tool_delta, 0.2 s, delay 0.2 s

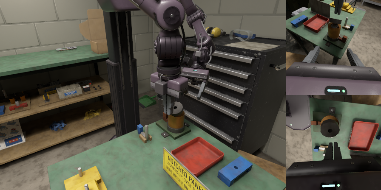R 72 300 487, 2 100 3, 68 1 -73, 3. L 175 322 643, -43 55 -72, -86 0 51, 80. Base. Camera 1197, -2 44 90, 100 4 0

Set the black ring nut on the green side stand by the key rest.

R519497496501534485567 L500500500 B500500500
